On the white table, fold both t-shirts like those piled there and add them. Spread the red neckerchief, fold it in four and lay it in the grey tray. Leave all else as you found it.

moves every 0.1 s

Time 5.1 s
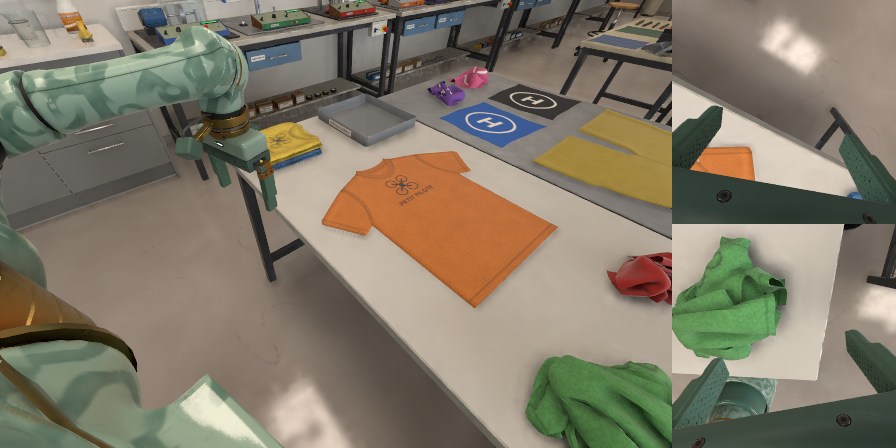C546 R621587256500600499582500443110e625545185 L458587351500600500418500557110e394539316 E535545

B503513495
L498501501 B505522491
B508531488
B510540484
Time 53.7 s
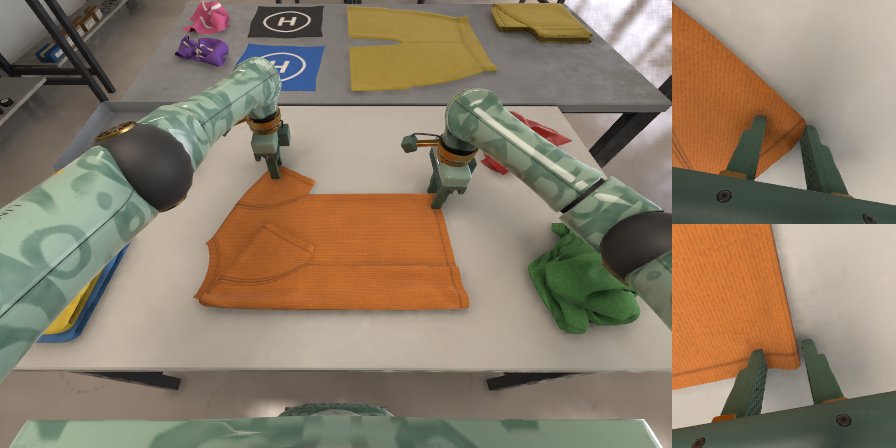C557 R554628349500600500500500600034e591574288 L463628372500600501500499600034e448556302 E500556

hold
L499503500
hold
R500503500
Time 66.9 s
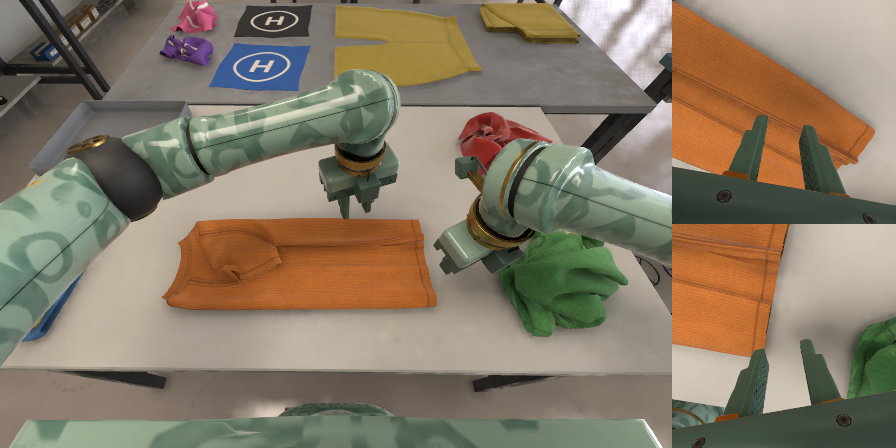C557 R547606298503599511590493542031e613567274 L509607325501600504595498531031e439560301 E500556

R495503491496512502500 L522504507498514501500
R494503492497512502500 L521504506498514501500
R494503493497512502500 L521504506499512501500
R494503493497511502500e496503502 L522504505499509500500
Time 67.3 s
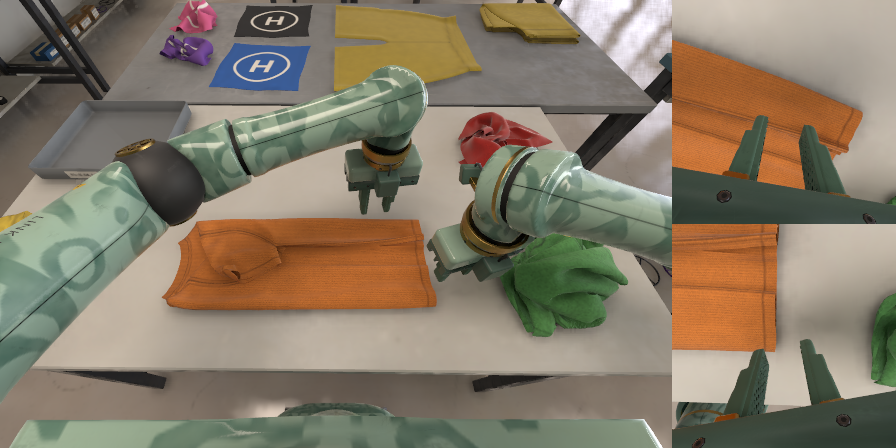C557 R545608295502600506596496528031e612566276 L517609328500600500599500513031e451560300 E500556

R494503494497511502500e496504502 L522505503500506499500
R493504495497510501500e496503503 L522508502501504499500
R493504496497510501500e496503503 L523509501501503500500
R493507497498509501500 L523509500501502500500
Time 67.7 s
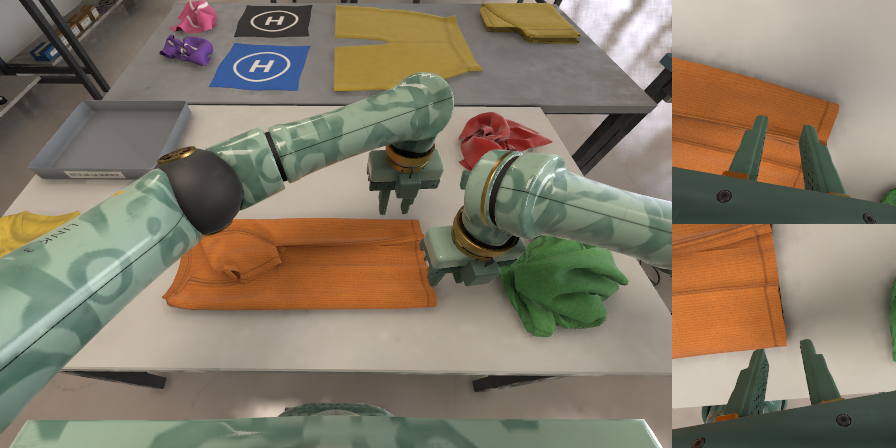C557 R542609293501600501599499513031e611568277 L526612329500600499600500504031e463560297 E500556

R492512497499507501500 L523509499501502500500
R491517497500506501500 L522509499501502499500
R491518498500505500500 L520509498501502499500
R495512499500503500500 L512505499
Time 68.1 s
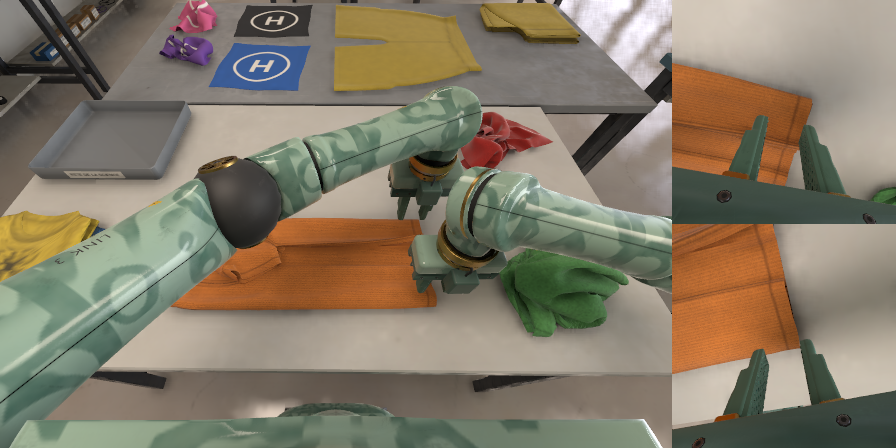C557 R538616292500600500600500501031e608572276 L536616329500600500600500500031e474559293 E500556

L505501500501501500500
hold
L500499499500500500500
hold
hold
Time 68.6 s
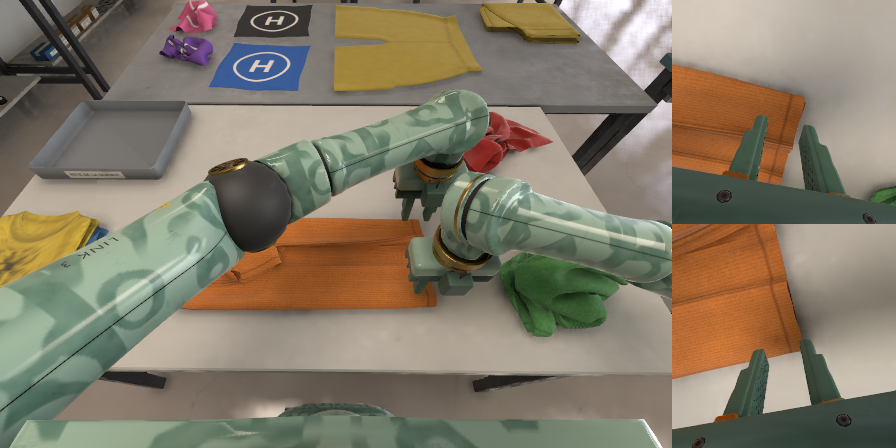C557 R538617292500600500600500500031e607573276 L537616329500600500600500499031e475559292 E500556

R498504499500501500500 L499504500
R496508500 L498508501
R496510500 L497511501
R497511500 L497512500
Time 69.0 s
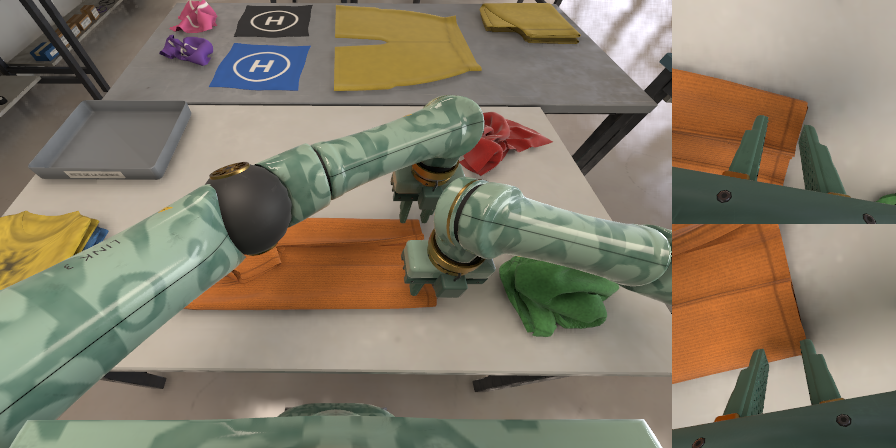C557 R537619292500600500600500499031e606575276 L537619329500600500600500500031e475560291 E500556

R498512500 L498512500
R499512500 L499511500
R500511500 L500511499
R500510500e498509493 L500510500e500498499
